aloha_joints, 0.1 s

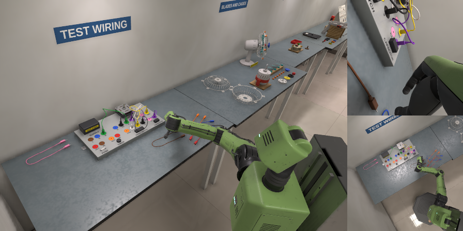R joints 12 60 107 -111 23, 392 -591 80, -46 -55 -70, 69 -71 10, 14, tips 15 26 124, 15 68 125, 7 43 74, -10 41 66. Torso joints 486. Base. Camera 369 490 957, 3 -80 -61, -99 -10 9
[0.211, 1.051, 1.871, -1.929, 0.402, 0.15, 0.015, 0.026, 0.124, 0.015, 0.068, 0.125, 0.007, 0.043, 0.074, -0.010, 0.041, 0.066, 0.486, 0.000, 0.000, 0.000]

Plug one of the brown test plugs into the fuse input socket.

[0.219, 1.030, 1.848, -1.919, 0.416, 0.15, 0.014, 0.026, 0.124, 0.015, 0.067, 0.125, 0.006, 0.044, 0.074, -0.010, 0.041, 0.066, 0.486, 0.000, 0.000, 0.000]
